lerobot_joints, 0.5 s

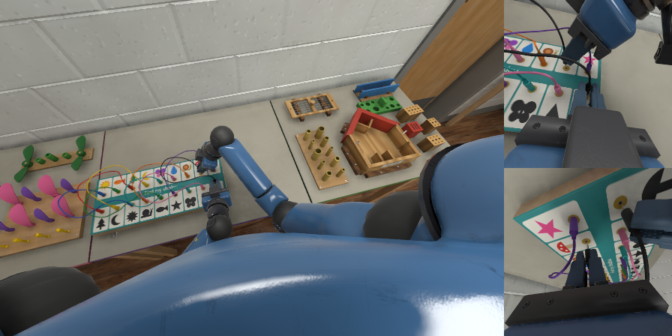R joints -30 16 98 23 -94 -46, 474 117 91, 7 50 -87, -99 13 0, 11. L joints -51 -25 125 -50 -65 61, 398 69 89, 87 4 -50, 4 -100 0, 11. Torso joints 603. Base. Camera 92 -13 769, 45 -9 -89, -20 -98 0
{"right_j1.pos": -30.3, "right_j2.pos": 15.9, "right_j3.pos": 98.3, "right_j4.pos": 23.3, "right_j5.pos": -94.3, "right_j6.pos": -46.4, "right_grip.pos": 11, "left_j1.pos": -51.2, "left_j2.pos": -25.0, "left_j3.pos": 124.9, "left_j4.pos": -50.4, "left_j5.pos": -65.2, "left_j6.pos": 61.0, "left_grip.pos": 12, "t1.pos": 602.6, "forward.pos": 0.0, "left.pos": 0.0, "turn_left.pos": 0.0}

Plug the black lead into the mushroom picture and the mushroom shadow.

{"right_j1.pos": -30.3, "right_j2.pos": 15.7, "right_j3.pos": 95.9, "right_j4.pos": 23.1, "right_j5.pos": -92.1, "right_j6.pos": -47.5, "right_grip.pos": 0, "left_j1.pos": -50.8, "left_j2.pos": -25.2, "left_j3.pos": 122.4, "left_j4.pos": -51.0, "left_j5.pos": -63.3, "left_j6.pos": 62.9, "left_grip.pos": 0, "t1.pos": 602.6, "forward.pos": 0.0, "left.pos": 0.0, "turn_left.pos": 0.0}
